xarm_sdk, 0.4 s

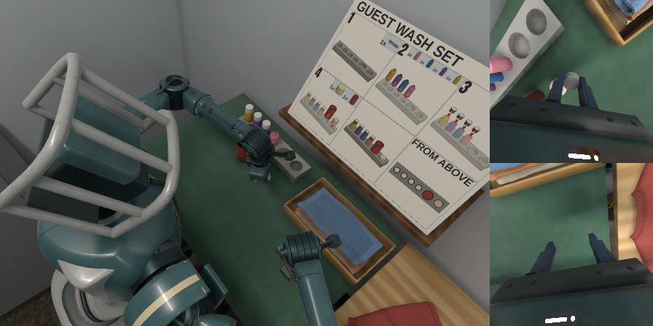R 328 -275 121, 17 0 -99, 0 -100 0, 64. L 476 16 70, 26 -1 -96, -80 -57 -21, 27. Base. Camera 41 -383 939, 38 45 -81, 79 -61 4
right.set_servo_cartesian([327.9, -274.6, 121.4, -179.7, -9.7, 0.0])
right.set_gripper_position(497)
left.set_servo_cartesian([475.5, 16.4, 69.6, -167.6, -9.0, -56.5])
left.set_gripper_position(205)
base.move(0.0, 0.0, 0.0)

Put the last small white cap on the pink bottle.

right.set_servo_cartesian([328.0, -274.5, 121.5, -179.8, -9.7, 0.0])
left.set_servo_cartesian([477.5, 70.3, 98.6, -168.7, -10.0, -50.7])
left.set_gripper_position(7)
base.move(0.0, 0.1, 0.0)
